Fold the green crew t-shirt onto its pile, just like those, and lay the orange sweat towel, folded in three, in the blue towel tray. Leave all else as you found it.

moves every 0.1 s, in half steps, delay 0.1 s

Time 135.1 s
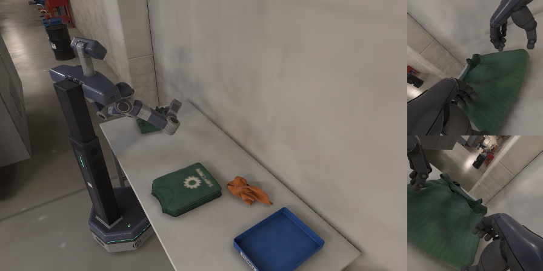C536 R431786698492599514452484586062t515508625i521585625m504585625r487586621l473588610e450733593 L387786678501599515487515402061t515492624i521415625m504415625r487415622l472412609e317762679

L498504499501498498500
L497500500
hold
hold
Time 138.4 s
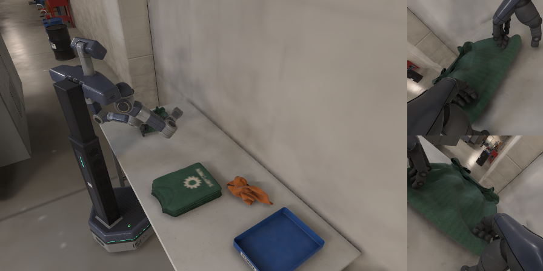C536 R433802695494599511452487587062t515508625i521585625m504585625r487586621l473588610e445739593 L388802675502599512488512402062t515492624i521415625m504414625r487414622l472412609e312765673

R498502499498500499500
Ri499500500 Li499499501
Lm500501500
Rm501500500
Lr501499499
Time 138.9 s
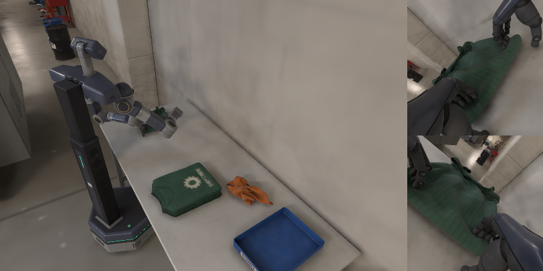C536 R433802695494599511452488587062t515509625i521585625m504586625r487586622l473588610e445739593 L388802675502599512488513402062t515492624i521414626m504414625r488414621l472412609e312765673

hold
R498502499r500500501
R498504499r500497500l500497500 L497504500t500498500i500501499m500503500r500502500l500502500
R497504500502500501500t500505500i500497500m500498500r500494500l500494500 L499504502502500501500i500502499
R496504502t501513499i500493500m500496500 L498502503t500496500i500503499m500505500r499505501l500504500
R498504503503500502500t501524497i500488499m500494499r500496500 L499504504503500500500t500495500i500502500m500501500r499505501l500505500
R496504505t502527496i500486499m500492499r500496500l500497500 L499504504504500498500t501486499i500506500m500503500r500505500
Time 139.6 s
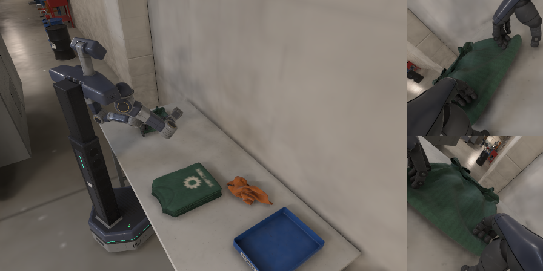C536 R433802695493599512452486587045t516520624i521579625m504582625r488581622l473582610e445739593 L388802675502599514488514402058t515490624i521417625m504417625r487418622l472417609e312765673

R496502502504500501500t501519496i500487498m500491499r500493500l500494500 L499504504t502475496i500512499m500506499r500504500l500503500
R496502502504500501500t499488502i500501501m500498501r500497500l500498500 L499504504504500501500t502473495i500514499m500508499r500504500l500503500
R496502502503500502500t498481503i500505501m499500501 L498502503504500501500t502477494i500515498m500510499r500506500l500506500
Rt498481503i501504501m499499501r500499500l500499500 L499500502504500498500t500491498i500510499m500508500r500508500l500508500
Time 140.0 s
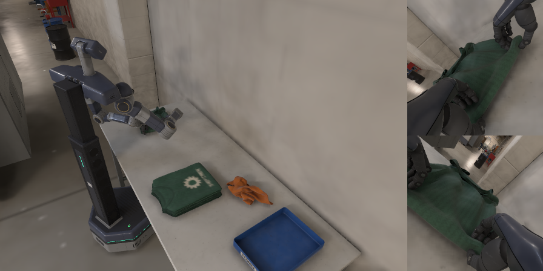C536 R432802696492599515452483586031t516528623i521573625m504576625r488576622l473578610e444741593 L388802677502599517488517402025t516465621i521428624m504423624r487423622l472421609e312765673

R497502500502500501500t499492501r500498500 L498502503504500498500t499503502i500505500r500508500l500508500
R496502502503500502500t500498501i500498500m500496500r500496500 L498502503503500500500t499507503i500502500r500506500l500506500
R496504502t500503500m500499500r500495500l500495500 L499502502503500500500t499508503i500499501m500501501r500502500l501502500
R496506502503500502500t501511498i500494499m500499499 L498502503503500500500t499508502i500498501m500501501l501499500
